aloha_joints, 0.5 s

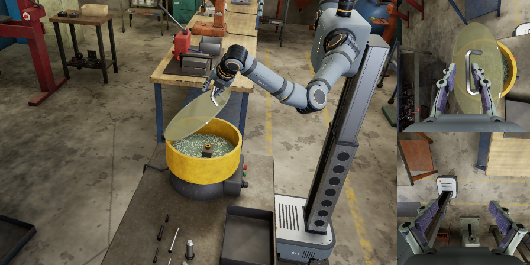R joints 4 147 109 146 -78 11, 402 -337 554, 0 0 -100, 0 -100 0, 106. L joints 41 56 78 84 -102 -95, 559 429 446, 37 -50 -78, -90 0 -43, 35. Torso joints 931. Camera 438 1522 997, 12 -82 -56, -99 -17 3
[0.710, 0.973, 1.357, 1.470, -1.782, -1.652, 0.33, 0.075, 2.560, 1.903, 2.549, -1.367, 0.183, 1.00, 0.931]

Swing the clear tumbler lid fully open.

[0.767, 1.086, 1.255, 1.559, -1.822, -1.705, 0.00, 0.083, 2.559, 1.909, 2.548, -1.370, 0.186, 1.00, 0.931]
